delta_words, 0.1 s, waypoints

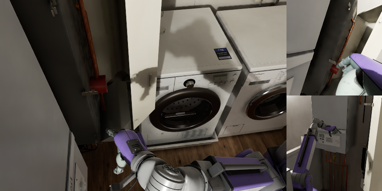R -87 627 304, -45 86 24, -25 -37 89, 65, tips 15 -10 122, 16 103 119, 7 36 87, -9 31 78, -19 32 71. Camera 1850, 0 78 62, 100 0 0

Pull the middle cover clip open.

R down 14 away 52 tipaway 3 ccw 5 tipright 8 open 1t500500500i500500500m500500501r500500500l501500500
